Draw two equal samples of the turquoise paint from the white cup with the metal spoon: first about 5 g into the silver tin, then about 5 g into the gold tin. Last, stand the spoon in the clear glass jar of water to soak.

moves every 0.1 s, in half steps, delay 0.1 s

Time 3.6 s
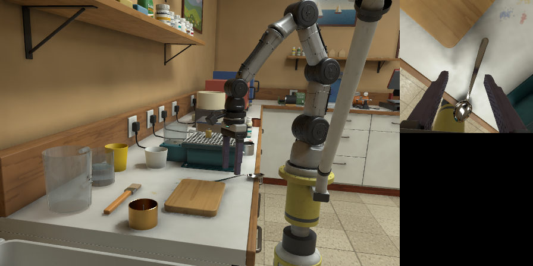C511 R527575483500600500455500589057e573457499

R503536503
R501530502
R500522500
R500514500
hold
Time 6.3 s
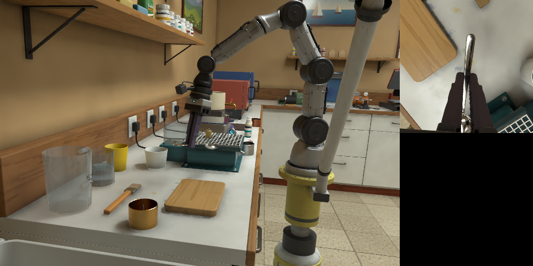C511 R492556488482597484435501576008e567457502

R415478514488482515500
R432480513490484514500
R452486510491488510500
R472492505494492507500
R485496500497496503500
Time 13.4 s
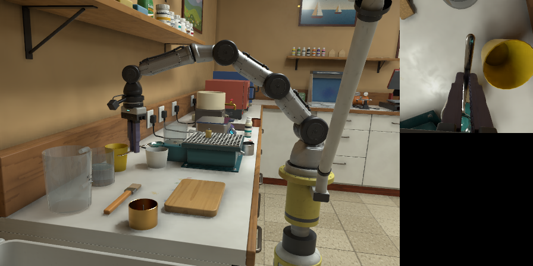C511 R450567503502600502424500564008e519486503

hold
R505494497500496500500
R507488496500492500500
R514476493500486500500
R523468492500478500500
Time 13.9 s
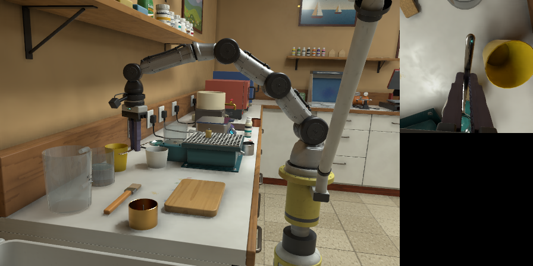C511 R451565502502600502421500561008e520485503

R532456490500470500500
R541450493500464500500
R551446501500458500500
R558450509501454498500
R564454517501454498500
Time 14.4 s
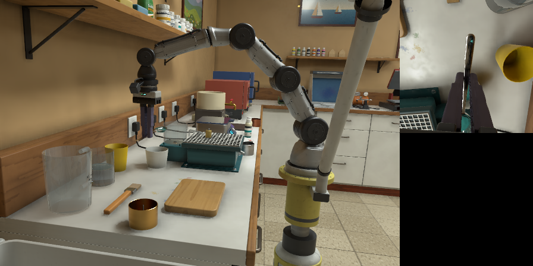C511 R462552501500600503405499532008e531474502

R568460525501454498500
R572466534501454498500
R574472541501454498500
R576478549500456500500
R579488552502458501500
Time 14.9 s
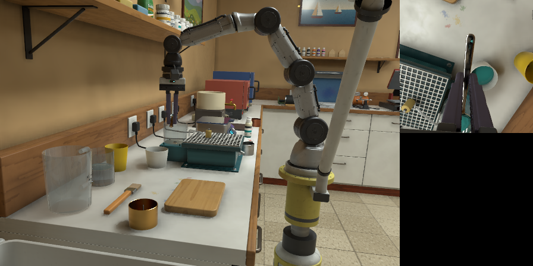C511 R481543510500600503401500489008e550462505

R580492557502460499500
R581496559502460499500
R583500562501462498500
R584502564501464498500
R588510565502464499500
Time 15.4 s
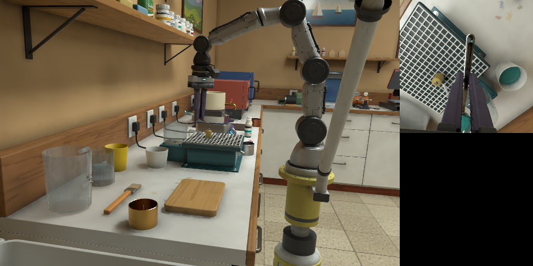C511 R503542526498600502412500453008e570455509

R589514563502466501500
R591516562502468501500
R593520560502470499500
R593524554502474499500
R594526550502476499500
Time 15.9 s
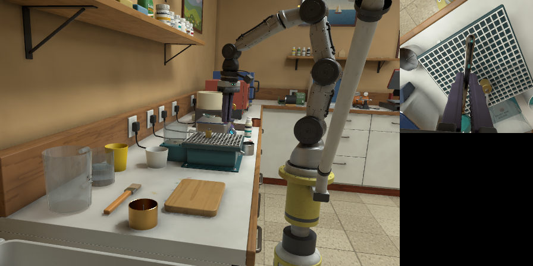C511 R528546543497600502429499429008e586453508

R599530547502476499500
R602534544502478499500
R602538536502482499500
R598542527502486499500
R590544518502488499500
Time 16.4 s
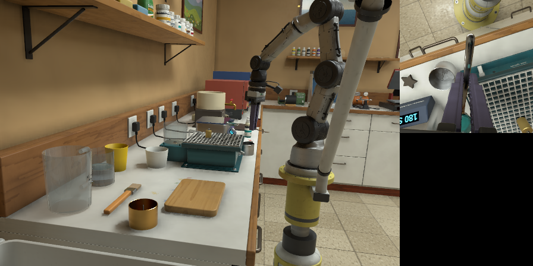C511 R555556553496600502445500417008e593454502

R578544511501492498500
R558544507501496498500
R538540504
R524532504502498501500
R512522503
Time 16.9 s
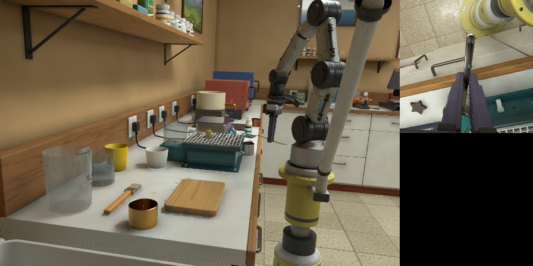C511 R572567556496600502449500414008e592455503

R504510501
hold
hold
R500494500496500493500
R500486500490500485500
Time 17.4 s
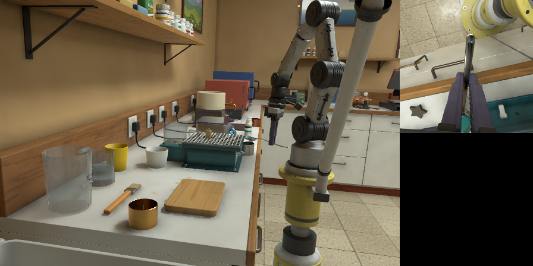C511 R573569556496600503450500414008e591455504

R500476500482500474500
R498468501478500465500
R495462503476500458500
R493462504476500458500
R488462507476500458500
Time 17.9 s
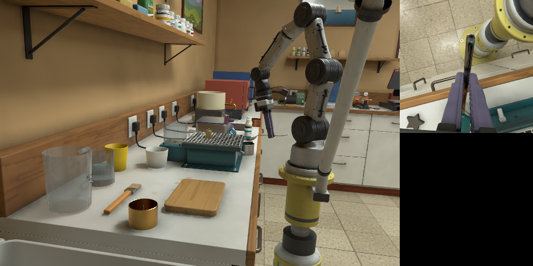C511 R572561556526595485450500414008e585455515

R483464508476500458500
R482464512474500460500
R479464515474500460500
R475468514476500460500
R475474514479500463500
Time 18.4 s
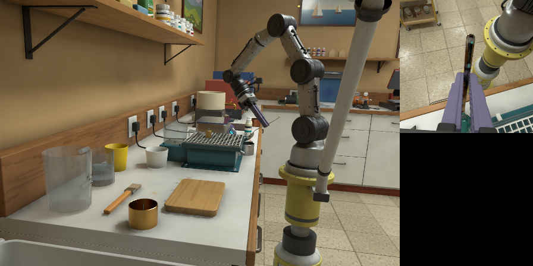C511 R567551559559572465450499414008e568461534

R480480511483500473500
R488488507490500483500
R493494502496500491500
hold
hold
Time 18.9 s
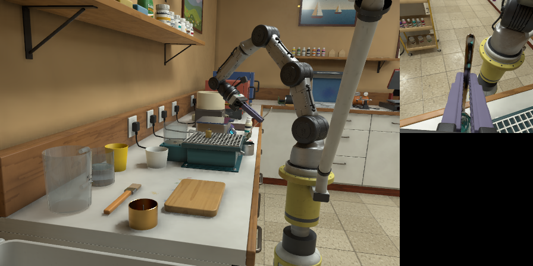C511 R563547561572556458449500414008e557469544

hold
hold
hold
hold
hold
